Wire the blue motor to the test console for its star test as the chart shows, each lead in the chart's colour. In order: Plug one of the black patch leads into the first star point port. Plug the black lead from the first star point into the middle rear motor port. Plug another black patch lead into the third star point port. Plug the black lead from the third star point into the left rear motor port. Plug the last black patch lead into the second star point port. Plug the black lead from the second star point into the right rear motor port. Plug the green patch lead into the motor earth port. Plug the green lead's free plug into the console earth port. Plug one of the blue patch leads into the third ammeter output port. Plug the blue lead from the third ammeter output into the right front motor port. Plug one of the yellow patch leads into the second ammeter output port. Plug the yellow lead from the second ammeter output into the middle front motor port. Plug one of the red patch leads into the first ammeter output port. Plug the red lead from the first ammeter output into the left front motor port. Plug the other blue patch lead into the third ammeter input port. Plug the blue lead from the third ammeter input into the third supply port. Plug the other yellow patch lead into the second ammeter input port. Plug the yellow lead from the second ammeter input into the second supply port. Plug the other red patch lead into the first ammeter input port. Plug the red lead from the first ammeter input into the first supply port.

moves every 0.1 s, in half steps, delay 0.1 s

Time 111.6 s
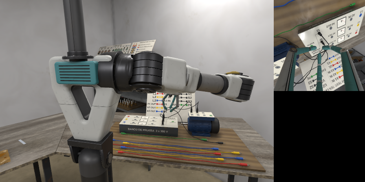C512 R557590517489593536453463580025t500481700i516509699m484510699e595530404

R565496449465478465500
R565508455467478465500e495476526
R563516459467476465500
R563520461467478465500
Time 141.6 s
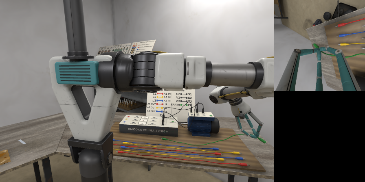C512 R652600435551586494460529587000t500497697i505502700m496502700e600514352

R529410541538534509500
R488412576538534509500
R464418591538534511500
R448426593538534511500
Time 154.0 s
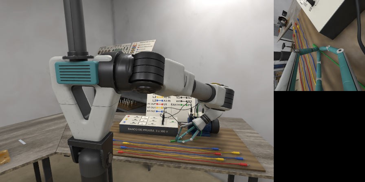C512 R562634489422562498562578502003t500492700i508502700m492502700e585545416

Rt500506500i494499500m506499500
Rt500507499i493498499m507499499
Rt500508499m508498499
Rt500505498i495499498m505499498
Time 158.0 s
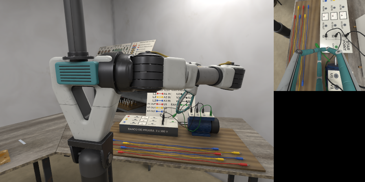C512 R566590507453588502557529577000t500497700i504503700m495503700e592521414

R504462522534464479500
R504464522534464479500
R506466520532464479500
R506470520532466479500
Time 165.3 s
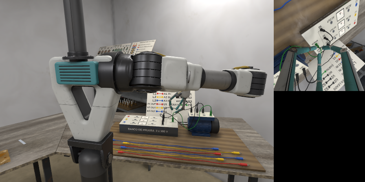C512 R562590516479587544482453586025t500482700i516509699m484509699e598525395

R419492470472536523500
R417500476472536523500e493498528
R418506480470536523500
R422508482470536523500
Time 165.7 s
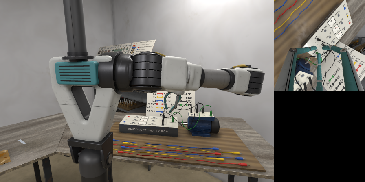C512 R550589510475590535505465594025t500482700i516509699m484509699e597524399

R422512482471536525500
R424512484473536525500
R424514484473536525500
R426514486472536523500
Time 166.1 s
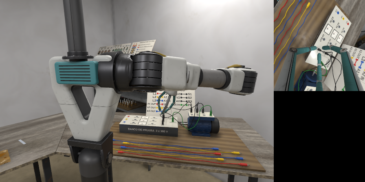C512 R538592507469592526527482595025t500482700i516509699m484509699e595526405

R426516486472536523500
R428516488472536523500
R428516488473536525500
R430514488473538525500e488510522
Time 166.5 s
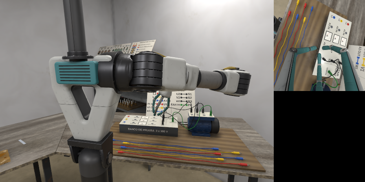C512 R526594505462591519546501589025t500482700i516509699m484509699e593528409

R430516488473538525500
R430516486472538523500
R430518486472536523500
R430518486472536523500
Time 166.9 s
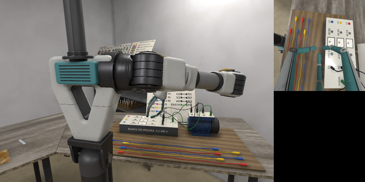C512 R515597503454588514562520576025t500482700i516509699m484509699e591530412

R428518486473536525500
R430518486473536525500
R428518486473536525500
R428520486473536525500
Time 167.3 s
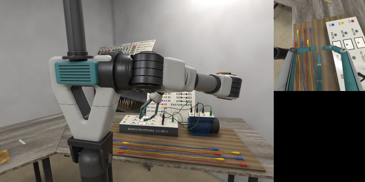C512 R504600501446583511571539558025t500482700i516509699m484509699e589534414

R428522486472536523500
R428526484472536523500
R428528484472536523500
R428530484473536525500e492530496
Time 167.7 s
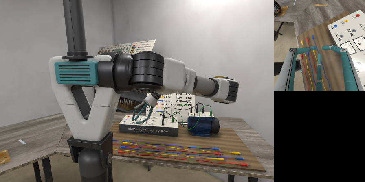C512 R492603499437577510575556536025t500482700i516509699m484509699e587539415

R428534484473538525500
R428540486473538525500
R428546486472538523500
R430554486472536523500
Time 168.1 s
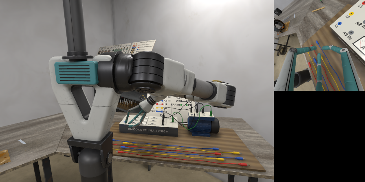C512 R481609497430570512571569512025t500482700i516509699m484509699e585545415

R434560485474534523500
R442568489480528518500
R450570493486520512500
R462566495
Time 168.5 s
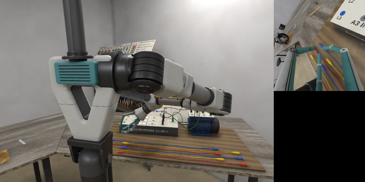C512 R471618495425564516563577490025t500482700i516509699m484509699e582553415

R474554497
R484534498
Re498502502
hold
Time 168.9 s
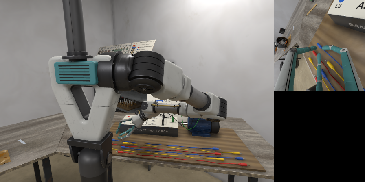C512 R467626495424563517561578486025t500482700i516509699m484509699e579557415

hold
hold
R498498498
hold
hold
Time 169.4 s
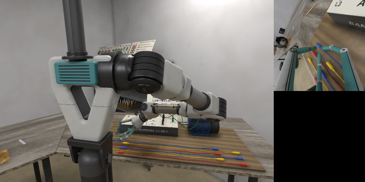C512 R467627495424563517562578486024t500482700i516509699m484509699e579557415

hold
R486506502t500503500i498499500m502499500
R476514505500498500500t500502499m503499499
R472522507t500509497i490494496m511494496
R478526504t500502500i498499500m502499500
R486526502t500505499i494496498m506497498
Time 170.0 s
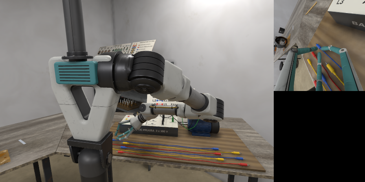C512 R463630496424563516562578487009t500488698i509505697m491505697e577559417

R492524500t500497502i503502503m496502503
R496522498t500504499i495497499m505497499
R496520498t500497501i503502502m496502502
hold
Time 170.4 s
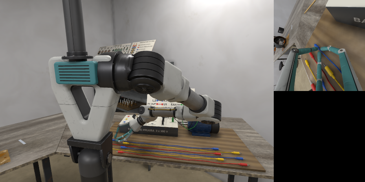C512 R463633496424563516562578487007t500489698i508505698m492505698e575561418

hold
Ri503502501
Rt500502500i499500501m501501501
Rt500504500i497499501m503500501
Ri496499501m503500501
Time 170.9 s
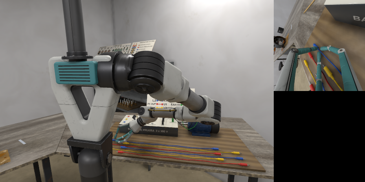C512 R463634496424563516562578487010t500487699i509504699m490504699e575561418

Rt500504500i495499500m504499500
Rt500504500i495498500m504499500
Rt500504500i494498500m505499500
Rt500504500m505499500
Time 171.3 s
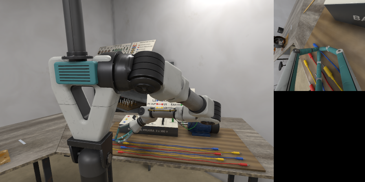C512 R463634496424563516562578487002t500492699i506502700m492502700e575561418

R496494498t500505500i493498499m506499500
R496486498t500505500m507498499
R496468498t500507499m508498498
R498448500t500507499m509497498
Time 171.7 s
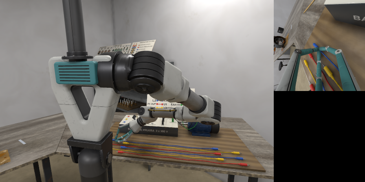C512 R463634496424563516562578487000t500494701i506502702m493503701e575561418

R498424500t500509496i485492493m514493494
R498412498t500517493i475486488m524487489e524460503
R498428498t500523489i467481482m532482483
R498456498500498500500
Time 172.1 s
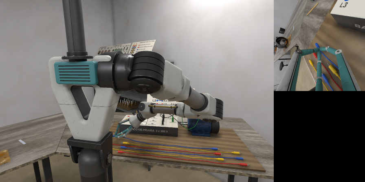C512 R463623496424563517562578487000t500497700i505503702m494503701e578556418

hold
hold
hold
Rm531482483
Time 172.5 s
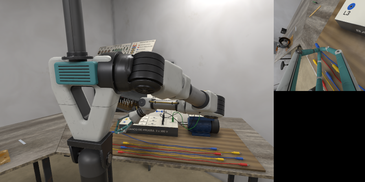C512 R463619496424563516562578487000t500498699i505503702m494503701e579555418

hold
hold
R496500498
hold
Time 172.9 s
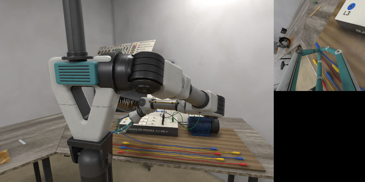C512 R463619496424563516562578487000t500499698i505503702m494504701e579555418

hold
hold
R504472504506494496500
R514448510510486492500t500527487i460477475m539477476
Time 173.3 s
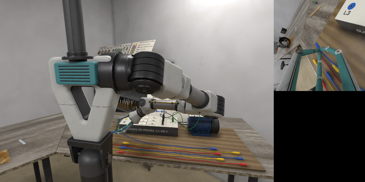C512 R463619496424563516562578488000t500499698i505503702m494504701e579555419

R528428519518476486500t500528486i458476474m541476475
R541426525522470482500t500528486i458475473m541476474
R549430529526464477500
R555436529527462475500
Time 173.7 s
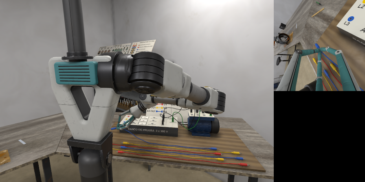C512 R469609500428568512569572505000t500500697i504504701m495504701e581547422

R555442527529460475500
R555448527529462475500
R555452525528462477500
R555456523528462477500
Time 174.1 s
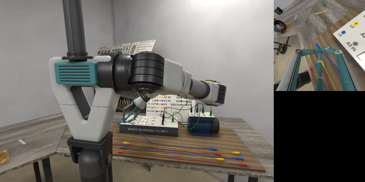C512 R477602503434574510574562528000t500500697i504504701m495504701e582540425

R552456521527462475500
R550458519527462475500e506456510
R548460517529462475500
R548462515527462475500
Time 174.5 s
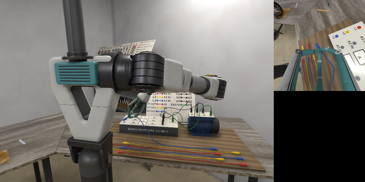C512 R487596507442581508572547551000t500500697i504504701m495504701e582534426

R546464513529462475500
R546464509527462475500
R546466507527462475500
R546466507527462475500
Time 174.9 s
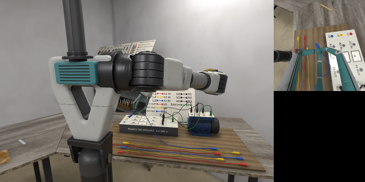C512 R496590509452587511563526573000t500500697i504504701m495504701e583529427

R544470505530462477500
R544470503530462477500
R542472501530462477500
R544472499527462475500
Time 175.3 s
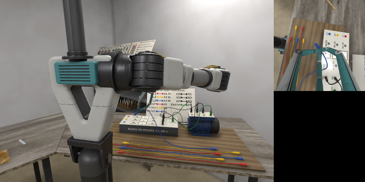C512 R504586511460590516548506587000t500500697i504504701m495504701e586526424

R544476499527462475500
R544476499527462475500
R544478499527462475500
R546480497527462475500
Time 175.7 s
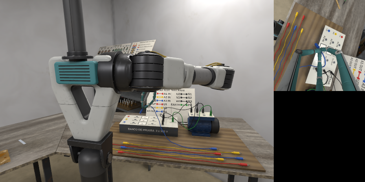C512 R511583511467592521531489594000t500500697i504504701m495504701e588523421

R546484497528462477500e523484461
R546486497530462477500
R548490501530462477500
R546496505529462475500
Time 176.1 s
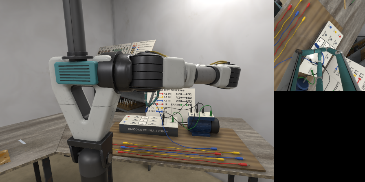C512 R519581512473592529509472596000t500501697i504504701m495504701e591521415

R542506513527462475500
R534520519527462475500
R521534526529462475500
R507550528530464477500
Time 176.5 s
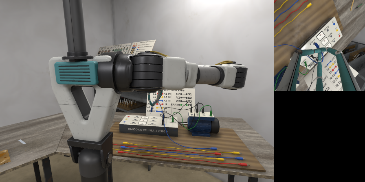C512 R526582514478590538485458590000t500501697i504504701m495504701e593523411

R493564526526466479500
R485572524522472482500
R482570522516480488500
R486564518
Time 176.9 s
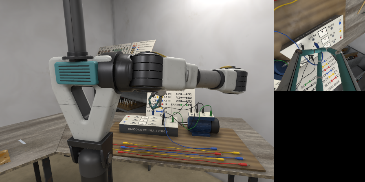C512 R526593520480586547463449578000t500501697i504504701m495504701e592529411

R490542510
hold
hold
hold
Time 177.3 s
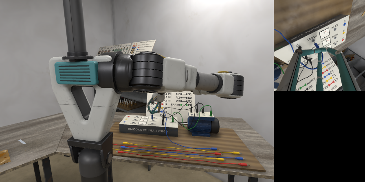C512 R525599522480585548461448576000t500501697i504504701m495504701e591532412

hold
hold
hold
R496508498
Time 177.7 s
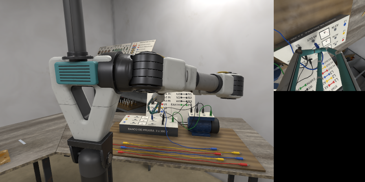C512 R525599522480585548461448576000t500501697i504504701m495504701e591532412

R496520496
R496524498
R498520502
R498516506
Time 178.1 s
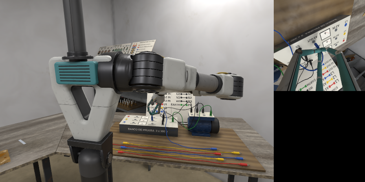C512 R525602522480585548461448576000t500501697i504504701m495504701e591533412

R498514508e498500504
R498514502
R496512496
hold
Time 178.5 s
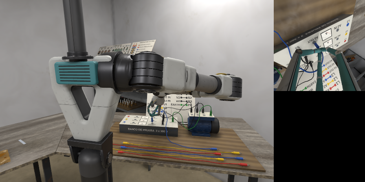C512 R525604523480585548461448576000t500501697i504504701m495504701e590534412

hold
hold
hold
hold
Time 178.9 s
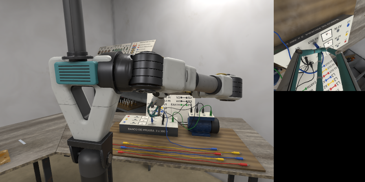C512 R525605522480585548461448576000t500501697i504504701m495504701e591534412

R500510492t500533482i451469464m548471465
R502520488t500535481i449468462m550469463
R502528486t500535480i448468461m551469462
R502532488
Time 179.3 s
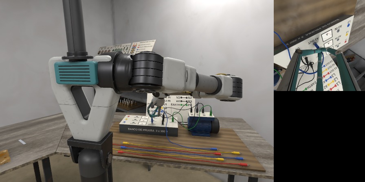C512 R525606521480585549461448576000t500501697i504505701m496504701e591535411

R500530492
R500530494t500534481
R500528494
hold
